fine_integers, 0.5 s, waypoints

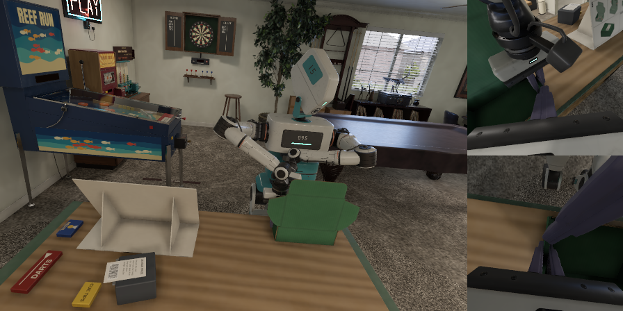R 438 -144 854, 1 0 -100, 2 100 0, 9. L 385 -139 921, 62 -37 -69, -51 -86 -1, 0. Base. Camera 1368 -394 1548, -92 4 -38, 1 100 9
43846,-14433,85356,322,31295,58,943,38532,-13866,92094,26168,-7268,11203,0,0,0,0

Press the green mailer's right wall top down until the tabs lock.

43719,-14572,83374,334,31433,62,625,38662,-13948,91115,26280,-7335,10925,0,13,-6,-3
